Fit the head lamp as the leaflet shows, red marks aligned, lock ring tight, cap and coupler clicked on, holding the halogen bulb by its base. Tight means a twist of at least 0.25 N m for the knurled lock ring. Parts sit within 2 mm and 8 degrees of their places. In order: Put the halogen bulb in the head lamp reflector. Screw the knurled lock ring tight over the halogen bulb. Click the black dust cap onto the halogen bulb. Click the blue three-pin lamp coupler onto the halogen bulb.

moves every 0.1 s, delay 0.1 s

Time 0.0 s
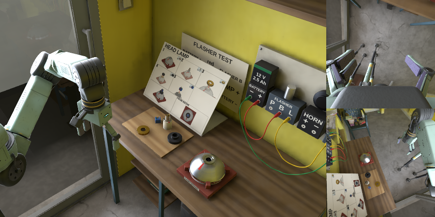C539 R453666416500600500583500444120e400642480

hold
B501498500
B504492500
B508484500
B511475500
B514469500
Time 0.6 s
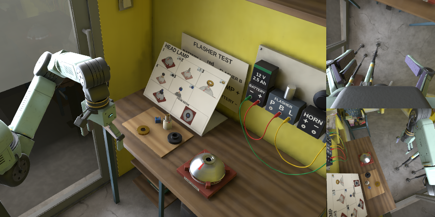C539 R457666415500600500583500444120e404642479

B516465500
B518462500
B518461499
B518461499
B516465500
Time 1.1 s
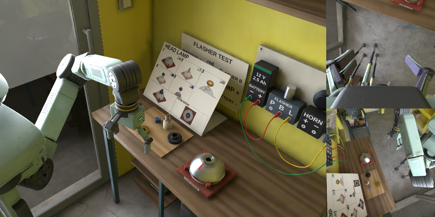C539 R479666411500600500583500444120e424642476

B514471500
B511476500
B507485500
B504492500
hold
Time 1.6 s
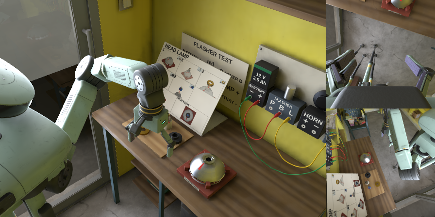C539 R493666409500600500583500444120e440642473

hold
hold
hold
hold
R501501509500497500460
R503503519500494500460
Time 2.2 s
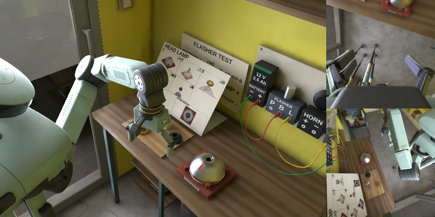C539 R493666409500600500583500444120e441642473

R506507533500491500460
R507509542500488500460
R508511549500485500460
R508513550501483500460
R508514552501481500460
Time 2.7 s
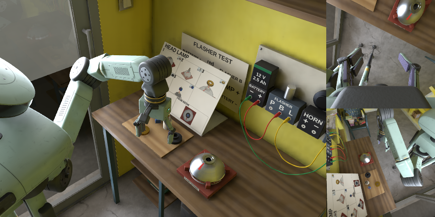C539 R496670427500600499592500460088e433647480

R508515552501481500460
R509516552500481500466
R509517551501481500500
R508517550501481500500
R508518551501481499500e488506504
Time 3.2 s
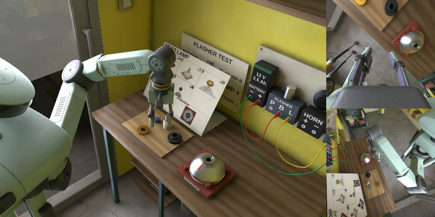C539 R501678454499600499600501494043e424653485

R509519551501481499500
R509520551501481500500
R509521548501482500500
R509522548501482499500
R508524549501481499500
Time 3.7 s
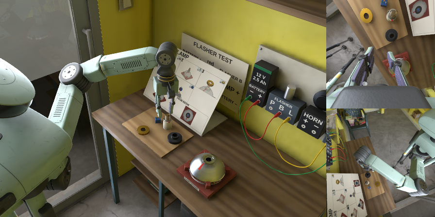C539 R505689480499600499596501528036e421658487

R508525548501481500500
R508527543501483500500
R507528537501486499500
R505525525501490499500
R504520515501493499500
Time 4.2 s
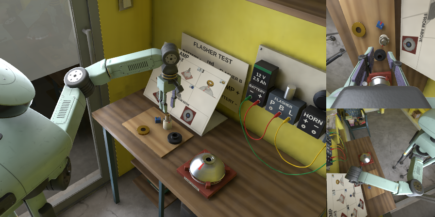C539 R509702504499600499583501556036e423664489

R503511505
R501504501501499500500
hold
hold
R499505499
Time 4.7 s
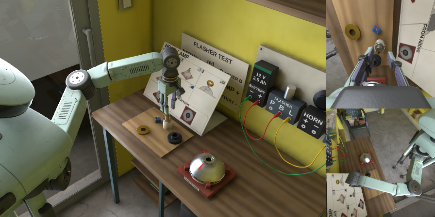C539 R510708508500600500579500561036e424667490

R497511499
R497518499
R499520499
R500520499
R500516500
